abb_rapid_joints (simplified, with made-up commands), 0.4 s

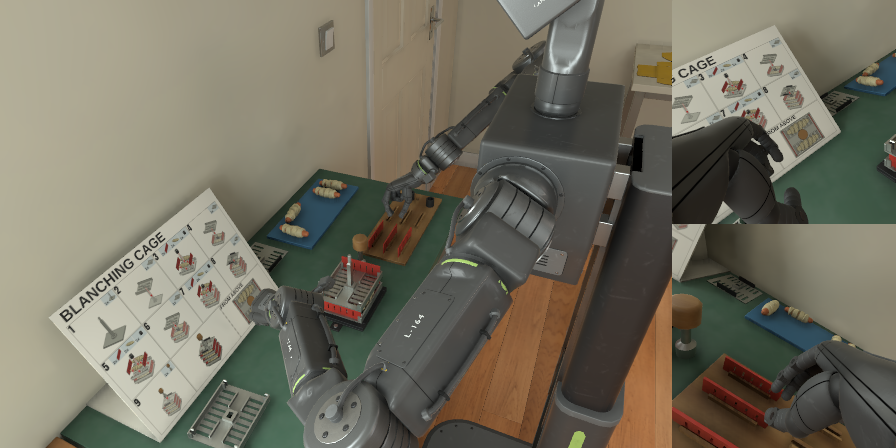R joints 58 81 -102 125 14 -31 90, 392 -273 80, 0 26 -96, 100 0 0, 15, tips 12 26 105, 20 53 105, 5 54 105, -8 33 55, -18 33 50. L joints 29 71 -59 123 34 -32 62, 448 202 132, 7 -36 -93, -97 18 -14, 19, tips 14 -18 91, 14 -61 92, 5 -37 62, -8 -34 55, -18 -33 50. Torso joints 848. Base. Camera 15 759 855, 38 -71 -59, -90 -44 -5
T_ROB_R: MoveAbsJ [57.8,81.2,-101.9,124.5,14.3,-31.4,90.4], v10, fine, tool0;
T_ROB_R: g_MoveTo 15.1;
T_ROB_R: Set_thumb [12.4,25.6,104.7];
T_ROB_R: Set_index [19.8,52.9,105.2];
T_ROB_R: Set_middle [5.0,53.7,104.8];
T_ROB_R: Set_ring [-8.2,33.5,55.4];
T_ROB_R: Set_little [-18.2,33.1,49.6];
T_ROB_L: MoveAbsJ [29.4,71.4,-58.9,123.1,33.9,-32.2,62.2], v10, fine, tool0;
T_ROB_L: g_MoveTo 18.7;
T_ROB_L: Set_thumb [13.7,-17.5,90.8];
T_ROB_L: Set_index [14.2,-60.9,91.9];
T_ROB_L: Set_middle [5.1,-36.8,62.4];
T_ROB_L: Set_ring [-8.0,-34.3,55.3];
T_ROB_L: Set_little [-18.0,-33.1,49.8];
Set_torso [847.7];
Set_base [0.0,0.0,0.0];

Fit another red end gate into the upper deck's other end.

T_ROB_R: MoveAbsJ [51.5,72.3,-100.7,121.0,4.3,-36.9,99.6], v150, fine, tool0;
T_ROB_R: g_MoveTo 15.3;
T_ROB_R: Set_thumb [12.4,25.7,104.7];
T_ROB_R: Set_ring [-8.2,33.4,55.4];
T_ROB_R: Set_little [-17.9,32.6,49.8];
T_ROB_L: MoveAbsJ [29.4,71.4,-58.8,123.2,33.8,-32.2,62.3], v10, fine, tool0;
T_ROB_L: Set_thumb [13.6,-17.6,90.8];
T_ROB_L: Set_index [14.1,-60.9,92.0];
T_ROB_L: Set_middle [5.1,-36.8,62.5];
T_ROB_L: Set_ring [-8.1,-34.4,55.3];
T_ROB_L: Set_little [-18.1,-33.2,49.3];
Set_base [-0.1,0.1,0.0];
